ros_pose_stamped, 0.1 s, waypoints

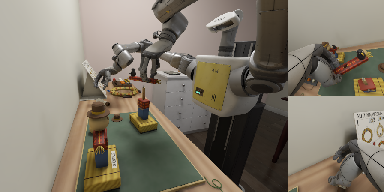R 657 -306 938, 39 33 -86, 64 -76 0, 50, tips 13 18 134, 26 84 136, 7 83 136, -11 43 71. L 478 59 1056, 4 -7 -100, -86 -52 0, 18, tips 16 -34 134, 25 -68 135, 7 -68 135, -11 -46 60. Base. Camera 665 553 1156, -31 -90 -31, -95 31 3
right_pose: {position: {x: 0.6566, y: -0.3062, z: 0.9378}, orientation: {x: -0.905, y: -0.331, z: -0.251, w: 0.092}}
right_gripper: {position: 0.0495}
right_thumb: {thumb_x: 0.0132, thumb_y: 0.0178, thumb_z: 0.1344}
right_index: {index_x: 0.0255, index_y: 0.0837, index_z: 0.1356}
right_middle: {middle_x: 0.0070, middle_y: 0.0835, middle_z: 0.1356}
right_ring: {ring_x: -0.0110, ring_y: 0.0435, ring_z: 0.0714}
left_pose: {position: {x: 0.4778, y: 0.0589, z: 1.0558}, orientation: {x: 0.870, y: -0.491, z: 0.036, w: 0.018}}
left_gripper: {position: 0.0185}
left_thumb: {thumb_x: 0.0158, thumb_y: -0.0336, thumb_z: 0.1339}
left_index: {index_x: 0.0251, index_y: -0.0682, index_z: 0.1353}
left_middle: {middle_x: 0.0070, middle_y: -0.0683, middle_z: 0.1349}
left_ring: {ring_x: -0.0110, ring_y: -0.0464, ring_z: 0.0599}
base: {forward: 0.0000, left: 0.0000, turn_left: 0.000}

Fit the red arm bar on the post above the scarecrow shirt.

right_pose: {position: {x: 0.6567, y: -0.3058, z: 0.9379}, orientation: {x: -0.905, y: -0.331, z: -0.251, w: 0.092}}
right_gripper: {position: 0.0500}
right_thumb: {thumb_x: 0.0133, thumb_y: 0.0170, thumb_z: 0.1346}
right_index: {index_x: 0.0255, index_y: 0.0838, index_z: 0.1356}
right_middle: {middle_x: 0.0070, middle_y: 0.0834, middle_z: 0.1356}
right_ring: {ring_x: -0.0105, ring_y: 0.0435, ring_z: 0.0715}
left_pose: {position: {x: 0.4745, y: 0.0395, z: 1.0547}, orientation: {x: 0.808, y: -0.588, z: 0.035, w: 0.024}}
left_gripper: {position: 0.0039}
left_thumb: {thumb_x: 0.0163, thumb_y: -0.0496, thumb_z: 0.1289}
left_index: {index_x: 0.0247, index_y: -0.0603, index_z: 0.1331}
left_middle: {middle_x: 0.0064, middle_y: -0.0624, middle_z: 0.1322}
left_ring: {ring_x: -0.0110, ring_y: -0.0453, ring_z: 0.0610}
base: {forward: 0.0002, left: 0.0001, turn_left: -0.001}
